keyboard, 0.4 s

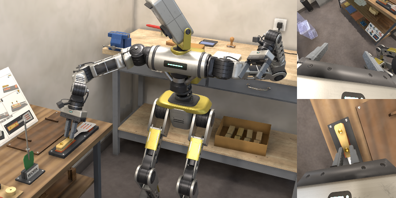R -324 906 1586, -19 92 -34, -86 0 50, 20. L 458 621 1646, -52 68 -52, -42 32 85, 110. Base. Camera 960, 1 41 91, 100 -3 0

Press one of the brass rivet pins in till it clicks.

R> a4 r11 s9
